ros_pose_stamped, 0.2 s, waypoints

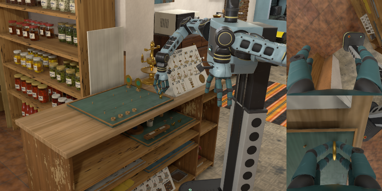R 308 -350 60, 0 0 -100, -62 79 0, 3, tips 18 -9 131, 19 10 132, -19 9 132, -19 -9 131. L 263 429 335, 0 0 -100, 0 -100 0, 112, tips 19 66 131, 19 -66 131, -19 -66 131, -19 66 131. Base. Camera 700 1420 751, -14 -92 -37, -99 15 1
right_pose: {position: {x: 0.3076, y: -0.3502, z: 0.0604}, orientation: {x: 0.326, y: -0.945, z: 0.000, w: 0.001}}
right_gripper: {position: 0.0025}
right_thumb: {thumb_x: 0.0183, thumb_y: -0.0089, thumb_z: 0.1311}
right_index: {index_x: 0.0186, index_y: 0.0098, index_z: 0.1317}
right_middle: {middle_x: -0.0186, middle_y: 0.0095, middle_z: 0.1315}
right_ring: {ring_x: -0.0186, ring_y: -0.0095, ring_z: 0.1313}
left_pose: {position: {x: 0.2634, y: 0.4289, z: 0.3351}, orientation: {x: 1.000, y: 0.000, z: -0.001, w: 0.000}}
left_gripper: {position: 0.1117}
left_thumb: {thumb_x: 0.0186, thumb_y: 0.0661, thumb_z: 0.1310}
left_index: {index_x: 0.0186, index_y: -0.0661, index_z: 0.1310}
left_middle: {middle_x: -0.0186, middle_y: -0.0661, middle_z: 0.1310}
left_ring: {ring_x: -0.0186, ring_y: 0.0661, ring_z: 0.1310}
base: {forward: 0.0000, left: 0.0000, turn_left: 0.000}

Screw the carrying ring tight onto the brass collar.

right_pose: {position: {x: 0.3075, y: -0.3499, z: 0.0619}, orientation: {x: 0.328, y: -0.945, z: 0.001, w: -0.002}}
right_gripper: {position: 0.0000}
right_thumb: {thumb_x: 0.0183, thumb_y: 0.0005, thumb_z: 0.1265}
right_index: {index_x: 0.0186, index_y: -0.0048, index_z: 0.1240}
right_middle: {middle_x: -0.0186, middle_y: -0.0050, middle_z: 0.1238}
right_ring: {ring_x: -0.0186, ring_y: 0.0050, ring_z: 0.1238}
left_pose: {position: {x: 0.2634, y: 0.4284, z: 0.3353}, orientation: {x: 1.000, y: 0.000, z: -0.001, w: 0.000}}
base: {forward: -0.0001, left: -0.0001, turn_left: 0.000}
